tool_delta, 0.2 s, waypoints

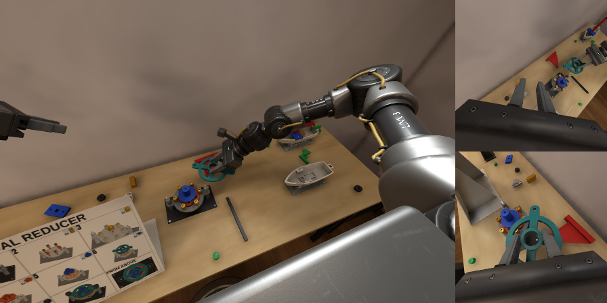R -54 547 413, -71 71 -3, -4 0 100, 43. L -429 296 345, 31 77 56, 87 0 -49, 23. Base. Camera 711, 0 75 66, 100 0 0

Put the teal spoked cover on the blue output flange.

R524477523515500485490 L500500500 B500500500
